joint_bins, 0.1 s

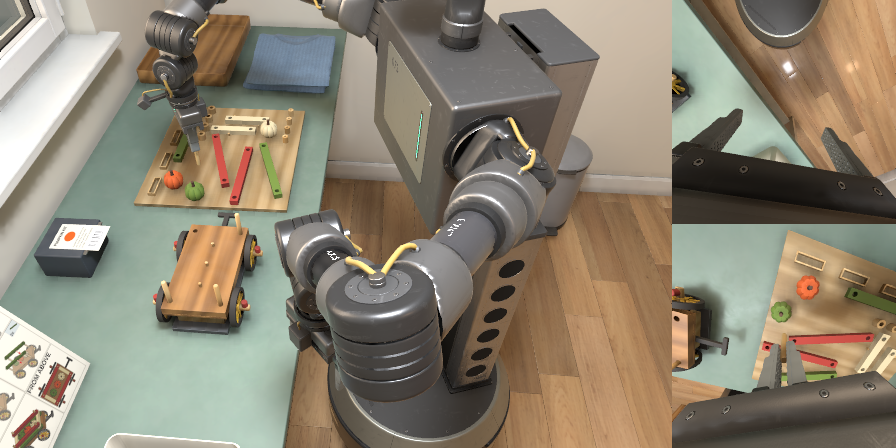R joints 104 42 -116 99 -72 8 -46, 529 -342 937, 0 0 -100, 21 -98 0, 9. L joints 113 45 -126 140 -65 -3 -157, 364 298 940, 0 0 -100, -41 91 0, 110. Torso joints 742. Base. Camera 451 776 1761, -17 -67 -72, -97 24 0

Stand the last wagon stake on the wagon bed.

132 114 123 127 134 132 141 0 128 128 128 128 128 128 128 255 128 128 128 128
